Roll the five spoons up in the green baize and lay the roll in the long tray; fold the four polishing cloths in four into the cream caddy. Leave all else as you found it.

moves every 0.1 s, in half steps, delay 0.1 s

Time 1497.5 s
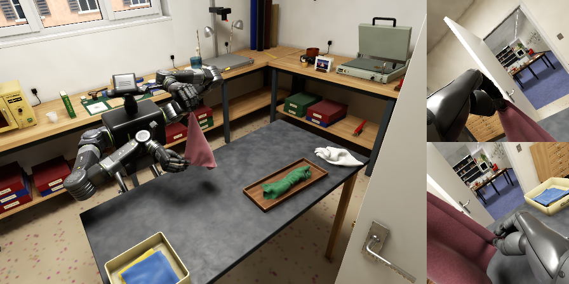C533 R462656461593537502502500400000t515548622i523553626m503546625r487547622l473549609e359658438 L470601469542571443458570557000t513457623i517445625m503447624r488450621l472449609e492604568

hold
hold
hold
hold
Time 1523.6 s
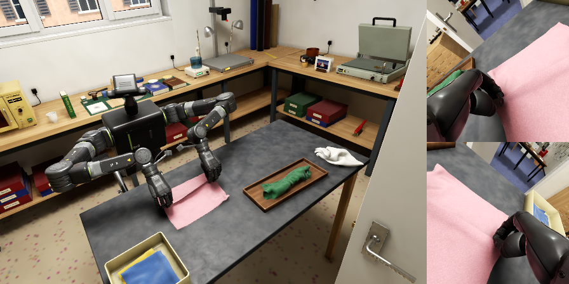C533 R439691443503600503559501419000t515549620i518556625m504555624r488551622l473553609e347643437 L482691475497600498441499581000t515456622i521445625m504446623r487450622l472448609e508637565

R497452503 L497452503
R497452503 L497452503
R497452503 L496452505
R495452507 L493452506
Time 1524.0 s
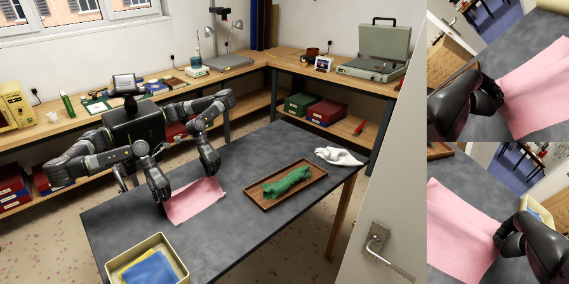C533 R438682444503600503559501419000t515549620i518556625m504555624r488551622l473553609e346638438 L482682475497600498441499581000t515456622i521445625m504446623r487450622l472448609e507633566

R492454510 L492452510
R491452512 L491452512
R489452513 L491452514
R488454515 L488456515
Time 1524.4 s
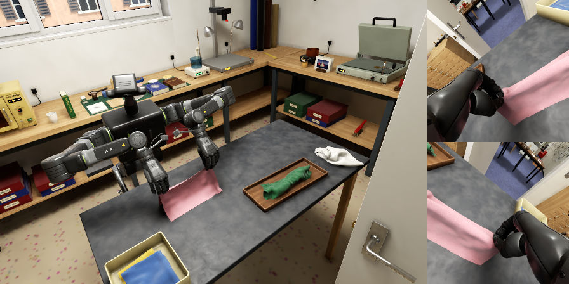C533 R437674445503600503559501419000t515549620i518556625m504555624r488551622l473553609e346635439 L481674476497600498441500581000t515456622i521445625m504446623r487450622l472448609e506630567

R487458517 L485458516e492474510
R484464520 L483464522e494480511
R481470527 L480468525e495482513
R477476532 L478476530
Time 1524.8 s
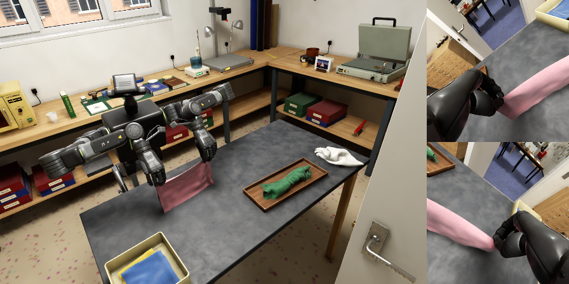C533 R435666448503600503559500419000t515549620i518556625m504555624r488551622l473553609e345631440 L478666479497600498441500581000t515456622i521445625m504446623r487450622l472448609e505626569

R474480535e485482505 L475480533
R472484534 L471484536
R472486534 L471486536
R474490535 L474490535
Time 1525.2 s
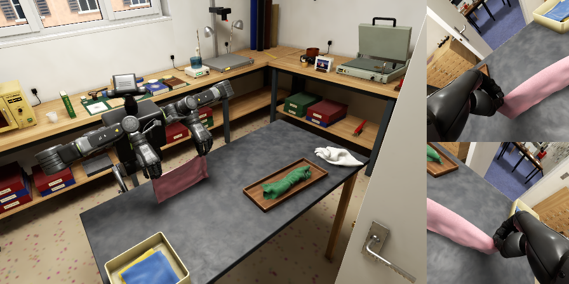C533 R430662455503600502559500419000t515549620i518556625m504555624r488551622l473553609e342627441 L473662486497600498441500581000t515456622i521445625m504446623r487450622l472448609e505624573

R475492533 L475492533
R478496530 L478496530
R479500528 L479500528
R482502525 L482502525
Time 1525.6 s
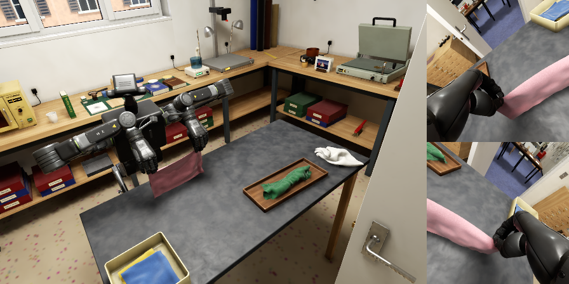C533 R425661461503600503559500419000t515549620i518556625m504555624r488551622l473553609e341626442 L469661493497600498441500581000t515456622i521445625m504446623r487450622l472448609e505623576

R483502522 L483502522
R487502517 L487500517
R489500511 L489500511
hold
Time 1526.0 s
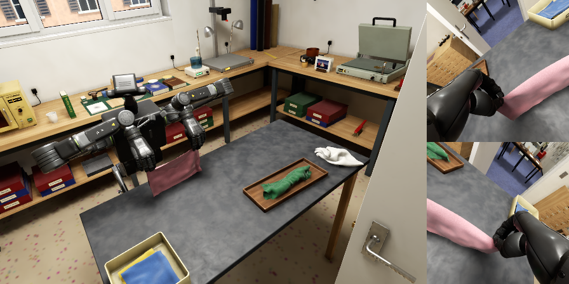C533 R423662465503600503559500419000t515549620i518556625m504555624r488551622l473553609e340626442 L466661496497600498441500581000t515456622i521445625m504446623r487450622l472448609e505623577

hold
hold
hold
hold
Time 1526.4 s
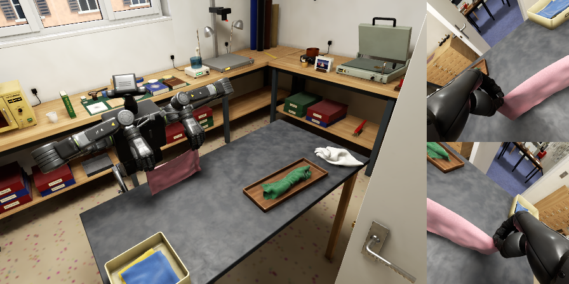C533 R422662465503600503559501419000t515549620i518556625m504555624r488551622l473553609e340626442 L466661497497600498441500581000t515456622i521445625m504446623r487450622l472448609e505623577

hold
hold
hold
hold
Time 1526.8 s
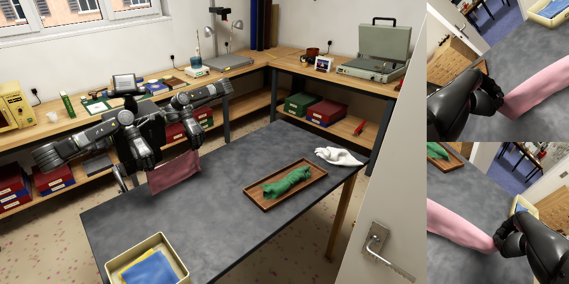C533 R422662465503600503559501419000t515549620i518556625m504555624r488551622l473553609e340626442 L466661497497600498441499581000t515456622i521445625m504446623r487450622l472448609e505623577

hold
hold
hold
hold
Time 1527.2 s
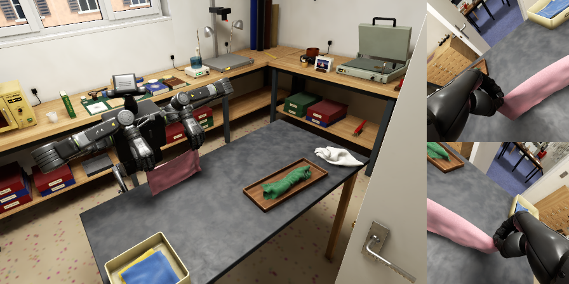C533 R422662465503600503559501419000t515549620i518556625m504555624r488551622l473553609e340626442 L466662497497600498441499581000t515456622i521445625m504446623r487450622l472448609e505623577

hold
hold
hold
R499500502 L499500502
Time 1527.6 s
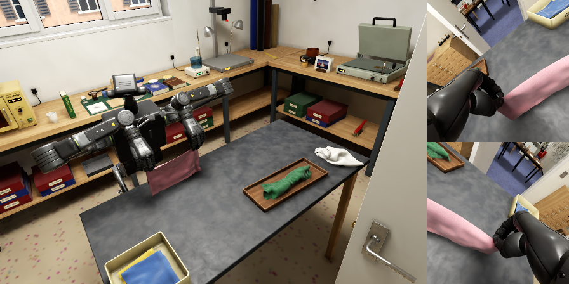C533 R422662465503600503559501419000t515549620i518556625m504555624r488551622l473553609e340626442 L466662497497600498441499581000t515456622i521445625m504446623r487450622l472448609e505623577

R500504500 L500502500
R500510500 L500508500
R501514498 L501512498
R501516496 L501518496
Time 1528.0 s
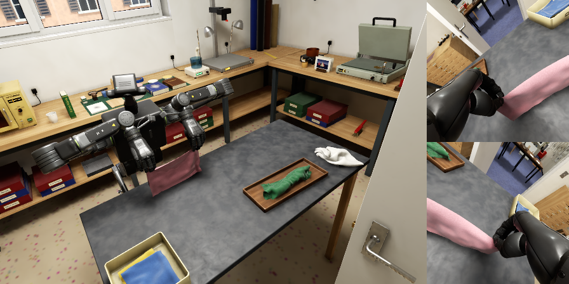C533 R423663465503600503559501419000t515549620i518556625m504555624r488551622l473553609e340626442 L466663497497600498441499581000t515456622i521445625m504446623r487450622l472448609e505623577

R502518494 L504520495e500500500
R505520493 L505520493e501502498
R508518490 L508516490500500500500e501508492
R513516483502500501500 L513516483502500501500e504512489
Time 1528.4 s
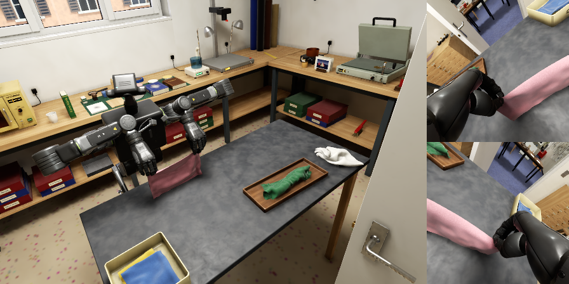C533 R424668463503600503559501419000t515549620i518556625m504555624r488551622l473553609e341629441 L467667495497600499441499581000t515456622i521445625m504446623r487450622l472448609e506625576

R515514478504500501500 L517514478504500501500
R518512475503500503500 L518512475503500503500
R518512475503500503500 L516512474
R518512475 L518512475503500503500
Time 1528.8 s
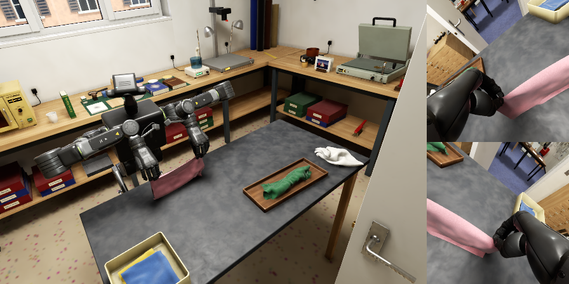C533 R427670459501600505559503419000t515549620i518556625m504555624r488551622l473553609e341631440 L470670491495600501441497581000t515456622i521445625m504446623r487450622l472448609e506626574

R518514475504500501500e505508498 L518514475
R518516475505500504500 L518514475505500504500
R518516475507500505500 L518516475507500505500
R517518477509500505500 L518518475509500505500
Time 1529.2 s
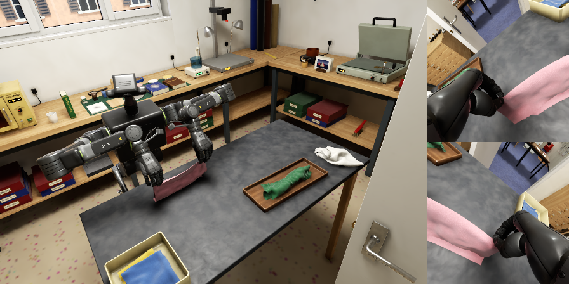C533 R431674453498600509558508419000t515549620i518556625m504555624r488551622l473553609e344633439 L474674485492600504442492581000t515456622i521445625m504446623r487450622l472448609e507629570

R518520475511500506500 L518520475509500505500
R518522475511500506500 L517522477510500508500
R518522475510500508500 L517522477510500508500
R517522477510500508500 L517522477510500508500
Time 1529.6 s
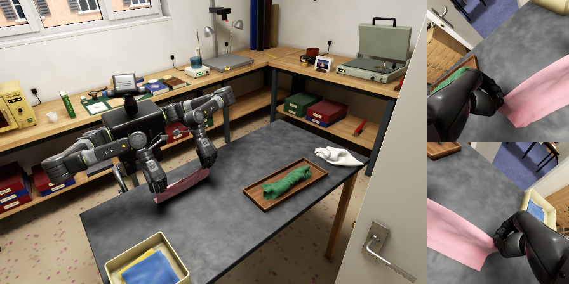C533 R435679448493598516558517420000t515549620i518556625m504555624r488551622l473553609e347637439 L478678480487599511442483580000t515456622i521445625m504446623r487450622l472448609e506631565

R517524477510500508500 L518524475510500508500
R516526474511500506500 L518526475512498509500e493506472
R518528475512500509500 L518528475512498509500e491506467
R518528475512500509500 L518526475511500506500e493512467
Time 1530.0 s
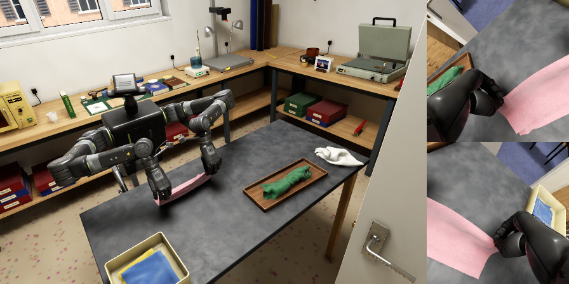C533 R438684443488596523557526422000t515549620i518556625m504555624r488551622l473553609e352640438 L482684475481596519443474578000t515456622i521444625m504446623r487450622l472448609e505633559

R517530477512500509500 L518528475512500509500
R517528477512500509500 L517528477512500509500
R517528477512500509500 L517528477512500509500
R517526477510500508500 L517528478511500506500
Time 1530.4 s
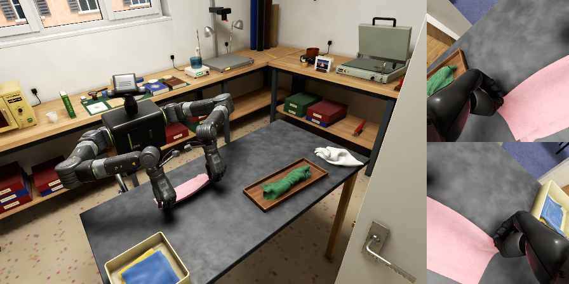C533 R441689439482593531555535424000t515549620i518556625m504555624r488551622l473553609e356643439 L485689471476594526445465576000t515456622i521444625m504446623r487450622l472448609e504636554

R515524478511500506500 L516524480511500506500
R513520482509500505500 L513520482509500505500
R510516485509500505500 L511516483508500507500
R509514486507500505500 L510514485506500507500
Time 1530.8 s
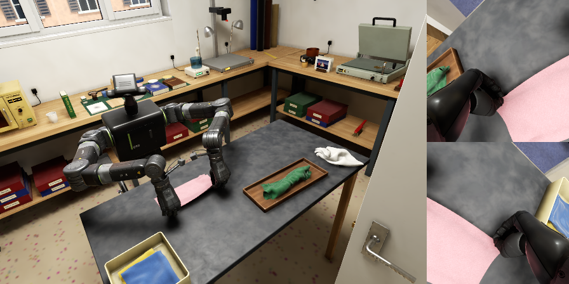C533 R445694435478590537553543427000t515549620i518556625m504555624r488551622l473553609e362646439 L488694467472590533447457573000t515456622i521444625m504446623r487450622l472448609e503639548

R509514486507500505500 L511514487507500505500
R509512486505500504500 L509514488507500505500
R509510488505500504500 L509510488505500504500
R505508491503500503500 L505506491504500501500
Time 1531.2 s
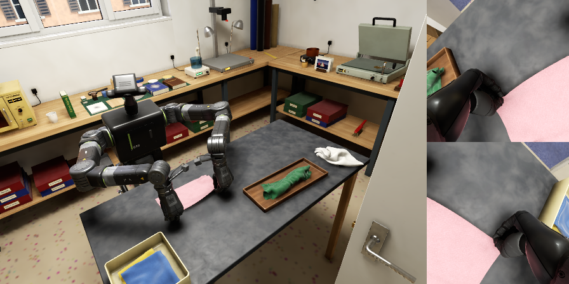C533 R447697432475588541552548429000t515549620i518556625m504555624r488551622l473553609e366648441 L490697464468587537448451571000t515456622i521444625m504446623r487450622l472448609e501642543

R501504496503500503500 L504502495502500501500
R500500500 L500500500
hold
hold
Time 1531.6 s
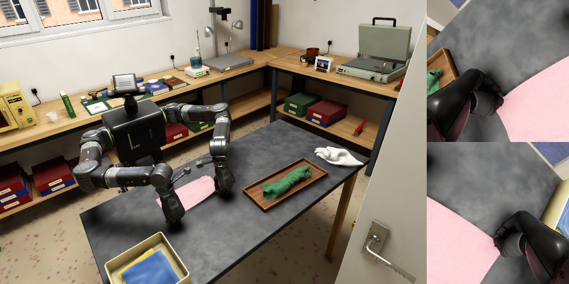C533 R447698431473586543551551430000t515549620i518556625m504555624r488551622l473553609e369649441 L491698463468587538449450570000t515456622i521444625m504446623r487450622l472448609e500643541

hold
Rt504520489
Rt503511494i502488495m500497498r499504500l499504501 L497498501502500501500t503483491i499512495m500501499r500496500l499496501
Rt501492502i502501499m500506501r500509500l499509501 Lt501502499i500499499m500493501r500492500l499490501
Rt500479504i501510500m500512501r500514500l500512500 L497498501500500500500t500516502i500490500m500487502r500487500l500487500
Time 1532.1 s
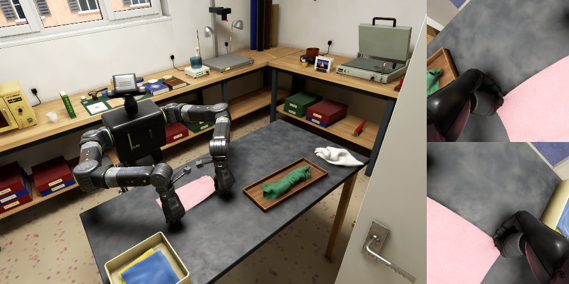C533 R447698431473586543551550430000t515549620i520556625m504555624r487553622l472555609e369649441 L491698463468586539449450570000t515456622i521444625m504446623r487448622l472446610e500643541

Rt500476505i501511501m500513502r501509499 Lt500519502i500488500m500486502r500485500
Rt500483503i501510501m500508501r500508500l500507500 Lt500518503i500489501m500491502r500490500l501493499
Rl500506500 Lt500507501i500495501m500497501r500494500l501494500
Li500499500
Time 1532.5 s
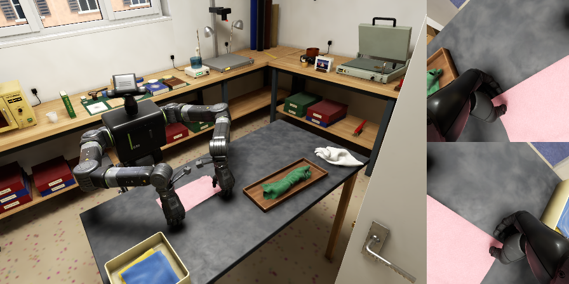C533 R447698431473586543551550430026t515527624i521567625m504568625r488566622l472567609e369649441 L491698463468586538449450570028t515475625i521432625m504432626r487433622l472433609e499643541

Lt500499500
Rr500501500 Li500501500
Lm500500499
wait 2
R500496500 L500494500
R501492498499500497500 L501492498498500499500
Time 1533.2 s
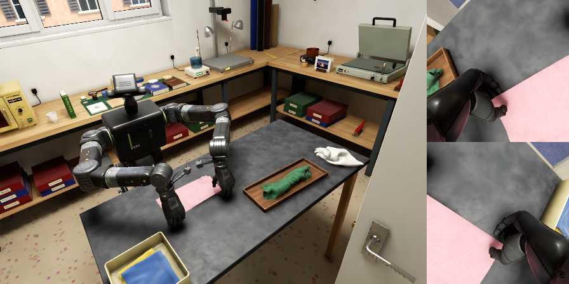C533 R447698431473586543551550430027t515526624i521567625m504568625r488568622l472570609e369649441 L491698463468586539449450570026t515474625i521433626m504432625r487432622l473430609e499643541

R502486494495500496500e499486502 L504486495497500497500
R503480493493502495500 L506480496493500495500
R502472494490504492500 L506470496490502492500
R499464497487504489500 L504464500486504491500
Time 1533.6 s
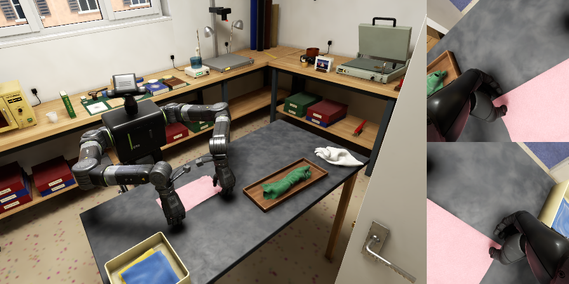C533 R448695430476589540552546428027t515526624i521567625m504568625r488568622l472570609e368646441 L492694461470589535448454572026t515474625i521433626m504432625r487432622l473430609e500641542

R495454502484506485500 L499456504481506489500e510474530
R491450507480506484500 L494450511477506487500
R485448516479506481500 L489448519475508488500
R481450523478506479500 L486450527473510488500
